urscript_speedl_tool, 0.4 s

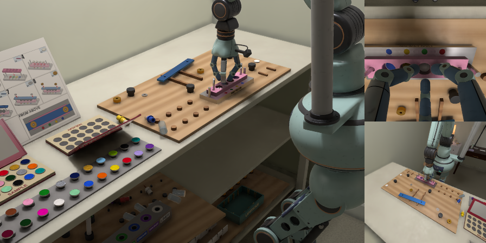R 138 715 1548, 0 100 0, -94 0 -34, 23, tips 0 -19 146, 17 10 147, -17 10 147. Base. Camera 779, -1 50 87, 100 1 0

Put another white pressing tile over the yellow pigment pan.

speedl(in_tool([-0.081, -0.101, -0.110, 0.00, 0.00, 0.02]), a=5)
rq_move(206)
set_thumb([0.000, 0.000, 0.000])
set_index([0.000, 0.000, 0.000])
set_middle([-0.002, 0.000, 0.000])
set_base([0.000, 0.000, 0.000])
